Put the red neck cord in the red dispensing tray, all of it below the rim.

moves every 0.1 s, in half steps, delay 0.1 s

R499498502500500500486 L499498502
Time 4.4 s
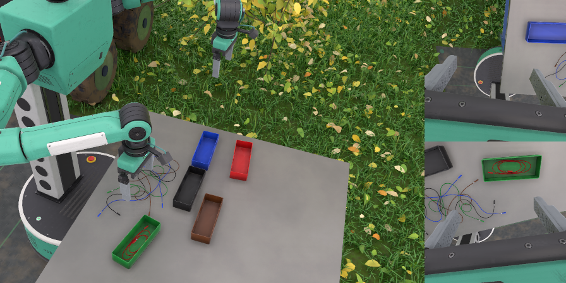C544 R468733443500600500462500408110e377691425 L525724570500600501461501408110e512681663

R500506500
R504518498500502500481
R506534494500506500500
R509550492498508499486 L498498503
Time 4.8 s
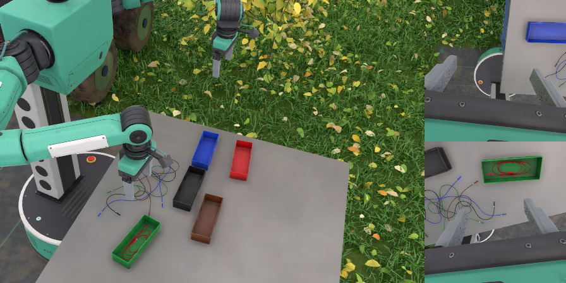C544 R469737442500600500460500408083e377693425 L525724570500600501461501408110e512681663

R511566488498510499500
R511578488500510500486
R510584490500512500500
R510586490498512499486
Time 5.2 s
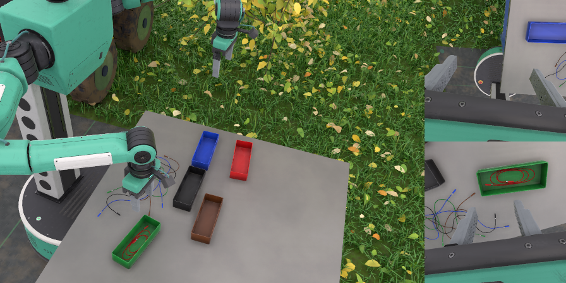C544 R471754439499600500453500412055e379698425 L525724570500600501461501408110e512681663

R507578492498510499500e512520502
R502566497499508497500e511512501
R500550500501506498500e508516502
R499536502500504500500e511514501
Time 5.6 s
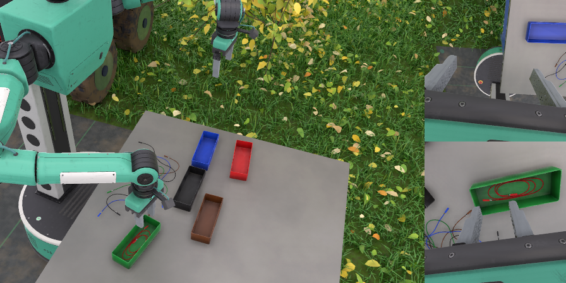C544 R472769437500600500447500415041e380702425 L525724570500600501461501408110e512681663

R499520502
L499500502
R498498503
R498498503
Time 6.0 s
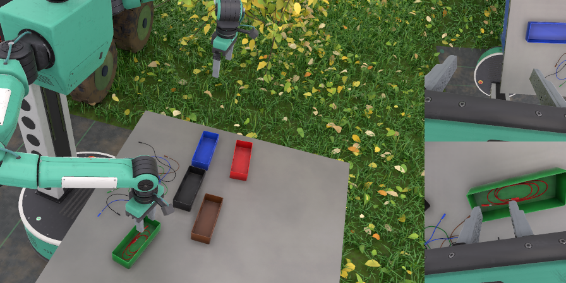C544 R473772437500600500447500415041e381702425 L525724570500600501461501408110e512681663

hold
hold
hold
R498496503
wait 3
R499508502
R500522500
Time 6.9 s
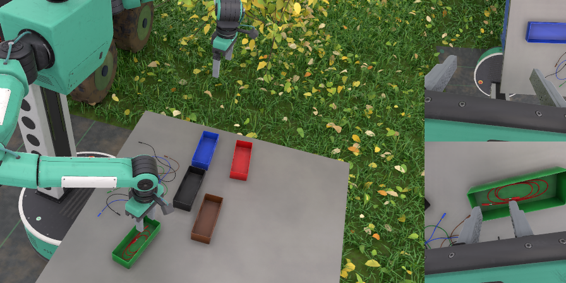C544 R472772438500600500447500415041e380702425 L525724570500600501461501408110e512681663

R500538500
R499546502
R499546502499500497500
R499540502
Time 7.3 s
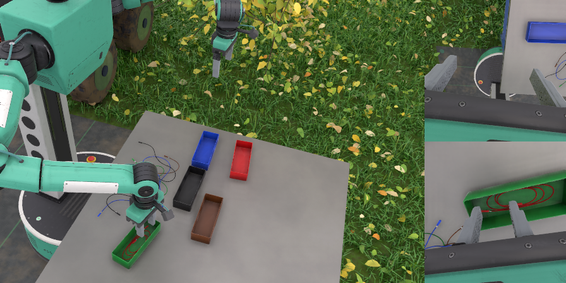C544 R473780438500600500447500415041e382706426 L525724570500600501461501408110e512681663

R499530502
R499520502
R499508502
hold
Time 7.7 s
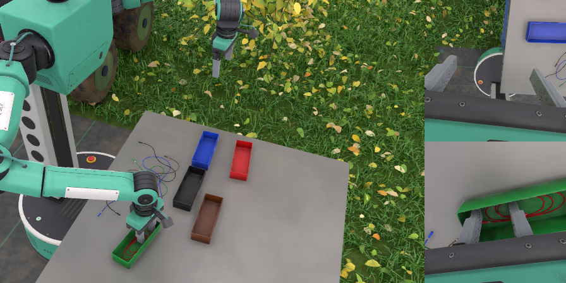C544 R473786437501600500447500415041e382708426 L525724570500600501461501408110e512681663

hold
hold
hold
hold
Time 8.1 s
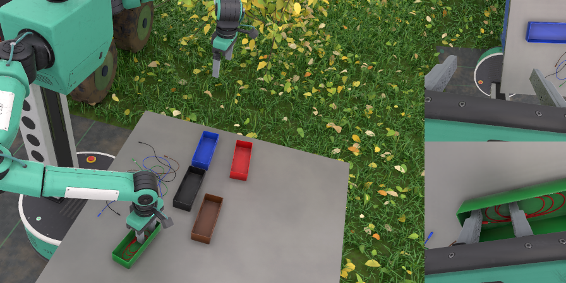C544 R473786437501600500447500415041e382708426 L525724570500600501461501408110e512681663

R499502502500500500460
hold
hold
hold
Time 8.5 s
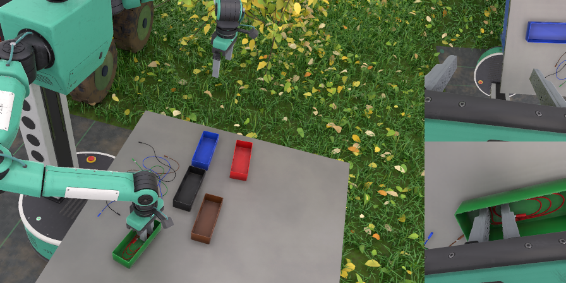C544 R473786437501600500447500415001e382708426 L525724570500600501461501408110e512681663

R496500502
R496488502
R497472501
R498450499
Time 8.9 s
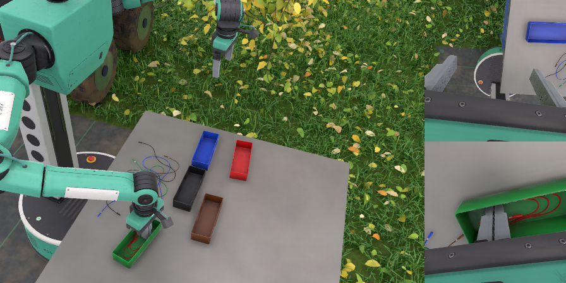C544 R473785437501600500447500415001e382707426 L525724570500600501461501408110e512681663

R496432495
R491418488
R487410483e486470497
R486414480e487470499
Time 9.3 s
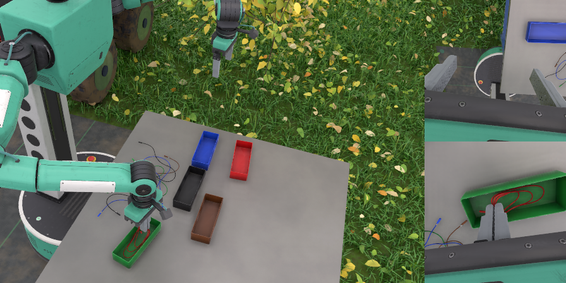C544 R472770435501600500447500415001e378702425 L525724570500600501461501408110e512681663

R487424483e491476500
R491440488
R493454492
R496474495
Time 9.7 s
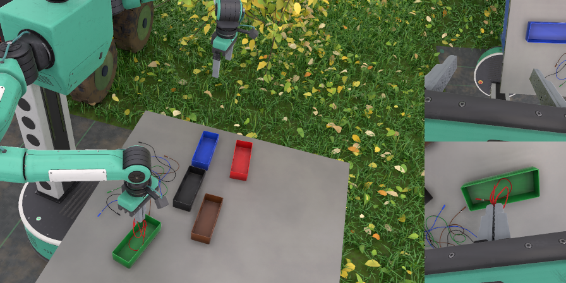C544 R469756432501600500447500415001e375698425 L525724570500600501461501408110e512682663

hold
hold
hold
hold
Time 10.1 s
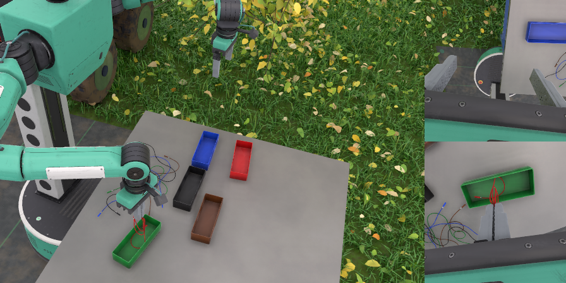C544 R469754431501600500447500415001e375698425 L525724570500600501461501408110e512681663

hold
hold
hold
hold
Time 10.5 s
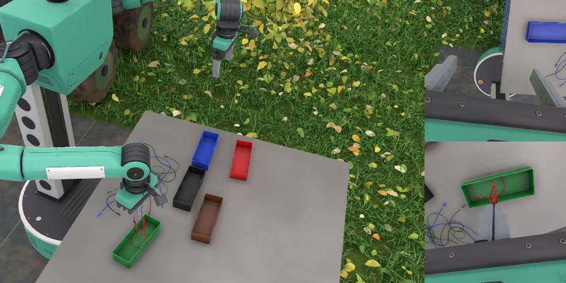C544 R469754431501600500447500415001e375698425 L525724570500600501461501408110e512681663

hold
hold
hold
hold
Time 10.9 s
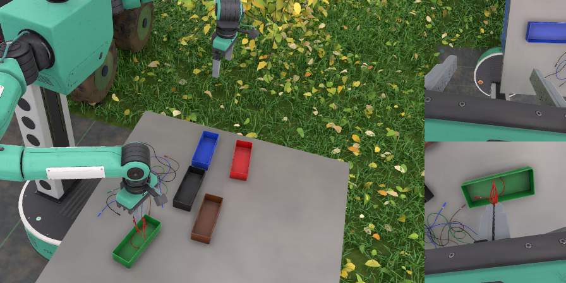C544 R469754431501600500447500415001e375698425 L525724570500600501461501408110e512681663

hold
hold
hold
R499484502
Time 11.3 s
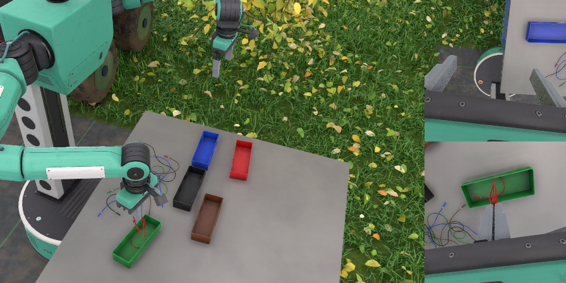C544 R469754431501600500447500415001e375698425 L525724570500600501461501408110e512681663

R499470502
R498458503
R498450503
R499438502
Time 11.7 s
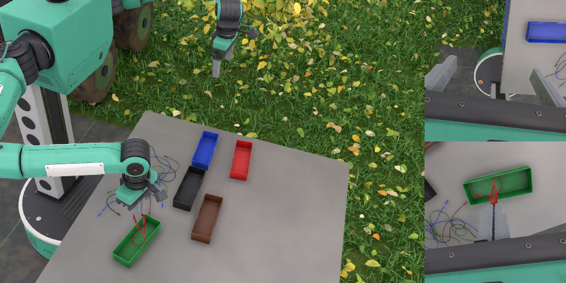C544 R469748431501600500447500415001e375696425 L525724570500600501461501408110e512682663

R499428502
R498418503
R500408504e520468505
R506406510e528462507
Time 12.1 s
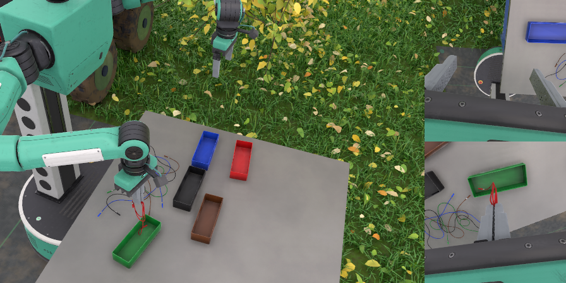C544 R469732431501600500447500415001e376691425 L525724570500600501461501408110e512681663

R512410519
R520420525
R529428535500498500500
R535442543
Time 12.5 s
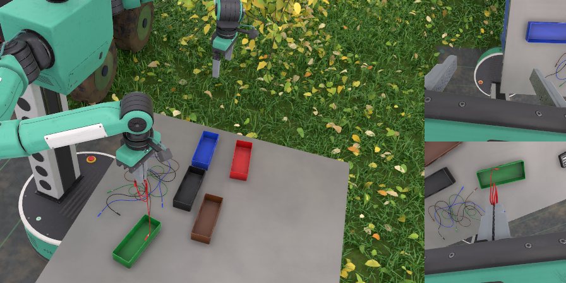C544 R473714435501600500447500415001e384684427 L525724570500600501461501408110e512682663

R542452552
R552466562e568470522
R560474569e567458529
R565486576500498500500e572460534
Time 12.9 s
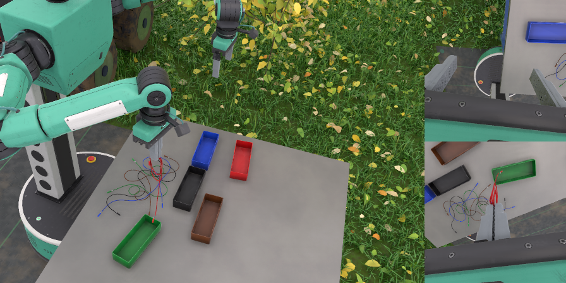C544 R481706444501600500447500415001e393679430 L525724570500600501461501408110e512681663

R569492581e578474537
R573498583e585484541
R574498584e586486547
R573500583500498500500
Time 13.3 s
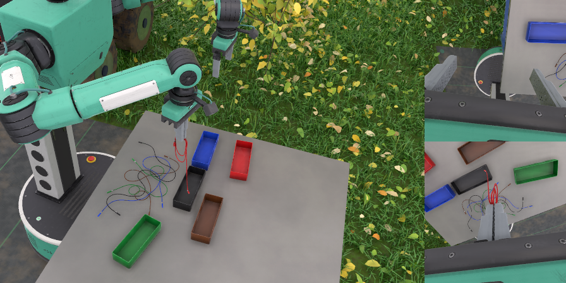C544 R499704463500600500448500414001e413672440 L525724570500600501461501408110e512681663

R572498584
R573498583
R573498583499498497500
R573498583
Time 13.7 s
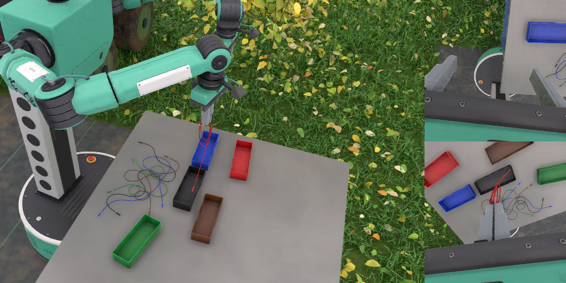C544 R515704480500600500449500414001e430670453 L525724571500600501461501408110e512681663

R571500582
R565506576
R559512570
R551520564
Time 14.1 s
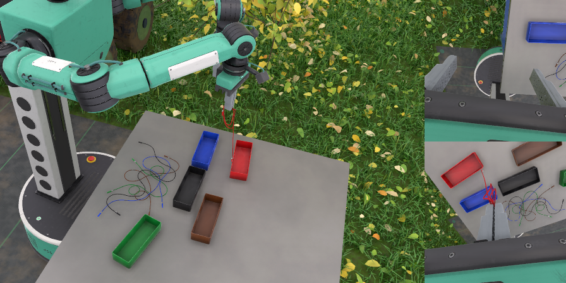C544 R530705497500600500450500414001e445670469 L526724571500600501461501408110e512681663

R543528559500498500500
R538536551
R532542546
R524552539e525524537
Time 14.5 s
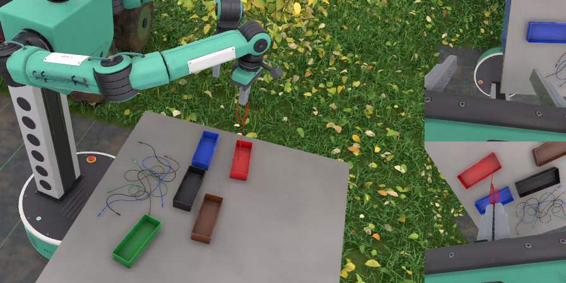C544 R540712509500600500450500413001e454674480 L525724571500600501461501408110e512681663

R516558532
R508566526
R505572524
R503572523
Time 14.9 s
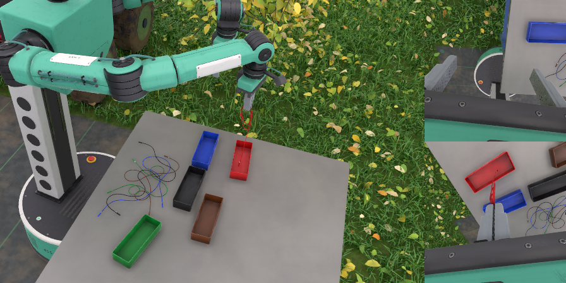C544 R544726516500600500450500413001e457680483 L525724571500600501461501408110e512681663

R503572523
R503568523
R503562520
R502556517
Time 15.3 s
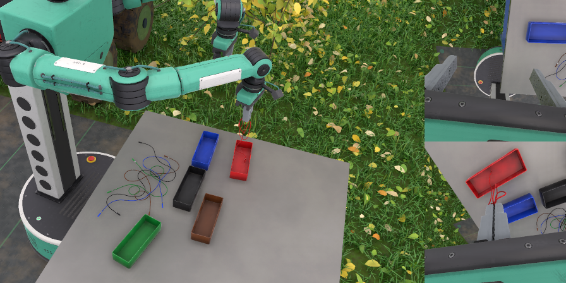C544 R545739521500600500450500413001e458686485 L526724571500600501461501408110e512681663

R501550514
R500542512
R500534509
R498526508
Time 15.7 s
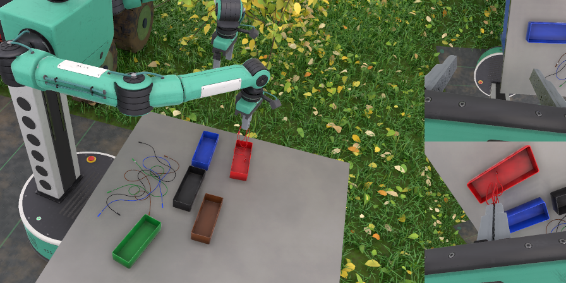C544 R546751524500600500450500413001e460692487 L526724571500600501461501408110e512681663

R499518506
R498508503
hold
hold
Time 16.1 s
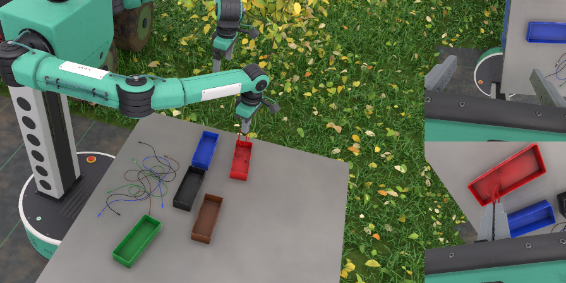C544 R547755526500600500450500413001e461695488 L526724571500600501461501408110e512681663

hold
hold
R497498498
R495498497
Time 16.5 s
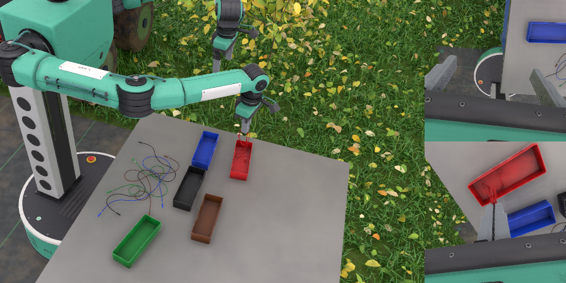C544 R547755526500600500450500413001e461695488 L525724571500600501461501408110e512681663

R495498497
hold
hold
hold
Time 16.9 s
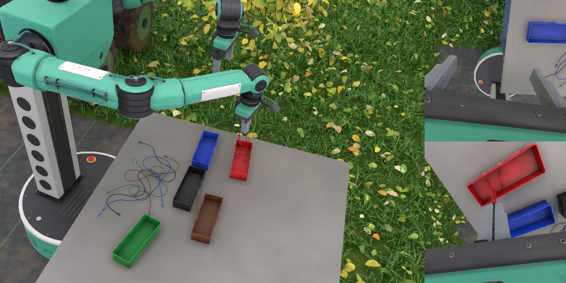C544 R546755525500600500450500413001e460695487 L525724571500600501461501408110e512681663

hold
hold
hold
hold
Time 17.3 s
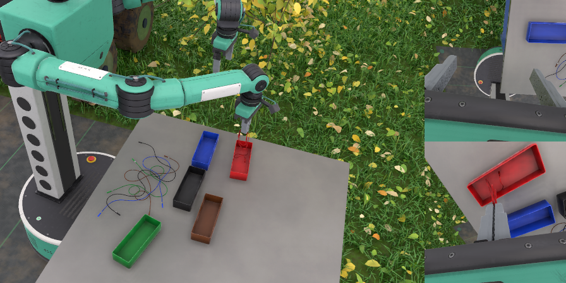C544 R546755525500600500450500413001e460695487 L525724571500600501461501408110e512681663

hold
hold
hold
hold
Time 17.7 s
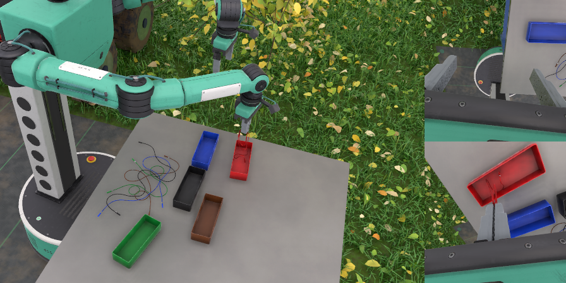C544 R546755525500600500450500413001e460695487 L525724571500600501461501408110e512681663

hold
hold
hold
hold
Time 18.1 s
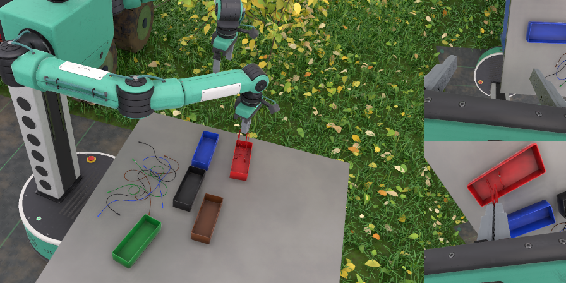C544 R546755525500600500450500413001e460695487 L525724571500600501461501408110e512681663

hold
hold
hold
hold
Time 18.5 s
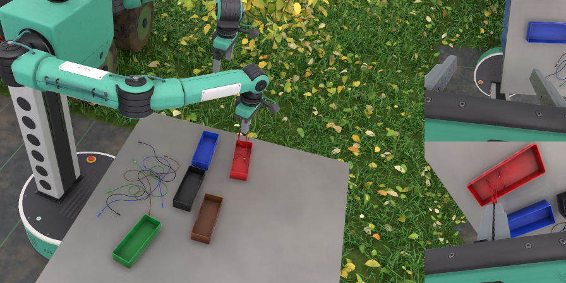C544 R546755525500600500450500413001e460695487 L525724571500600501461501408110e512681663

hold
hold
hold
hold
